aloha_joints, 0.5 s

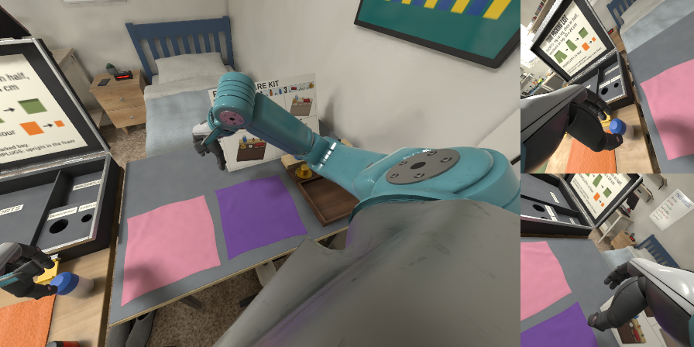R joints 46 39 -26 129 36 -106 44, 479 -229 205, 0 0 -100, 100 0 0, 64, tips 15 7 124, 21 86 126, 4 87 126. L joints 76 46 -75 126 42 -89 75, 479 161 166, -1 -1 -100, -100 0 1, 40, tips 15 -19 124, 21 -74 125, 4 -74 125. Torso joints 287. Base. Head -46 49. Camera 131 -56 559, 46 -47 -75, -72 -70 0
[1.333, 0.811, -1.301, 2.204, 0.734, -1.546, 1.307, 0.42, 0.015, -0.019, 0.124, 0.021, -0.074, 0.125, 0.004, -0.074, 0.125, 0.798, 0.681, -0.456, 2.250, 0.631, -1.851, 0.763, 0.67, 0.015, 0.007, 0.124, 0.021, 0.086, 0.126, 0.004, 0.087, 0.126, 0.287, 0.000, 0.000, 0.000, -0.798, 0.848]

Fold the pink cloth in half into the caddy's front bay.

[1.333, 0.811, -1.301, 2.206, 0.732, -1.546, 1.308, 0.41, 0.015, -0.019, 0.124, 0.021, -0.074, 0.125, 0.004, -0.074, 0.125, 0.799, 0.681, -0.456, 2.250, 0.631, -1.852, 0.763, 0.67, 0.016, 0.007, 0.124, 0.021, 0.087, 0.125, 0.004, 0.087, 0.126, 0.287, -0.036, 0.045, -0.290, -0.798, 0.848]
